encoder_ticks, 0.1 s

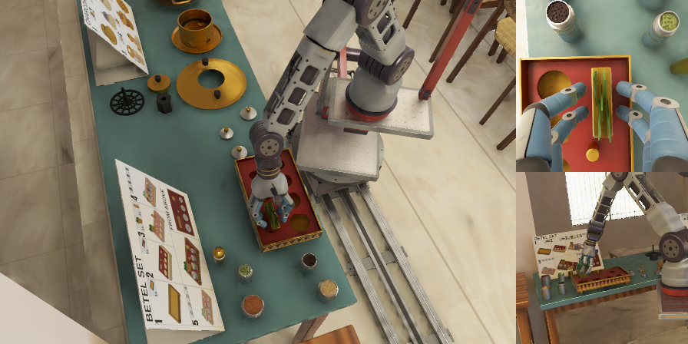R joints 36 32 111 39 31 -5, 795 -265 85, 34 16 -93, 44 -90 1, 38, tips 18 -27 146, 18 27 146, -18 27 147, -18 -27 147. Torso joints 380. Base. Camera 1305 -248 1105, -53 -6 -84, -17 99 3
2459,2416,3314,2494,2404,1991,38,18,-27,146,18,27,146,-18,27,147,-18,-27,147,380,0,0,2048

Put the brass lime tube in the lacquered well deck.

2459,2388,3308,2461,2431,2029,38,18,-27,146,18,26,146,-18,28,147,-18,-27,147,380,0,0,2048
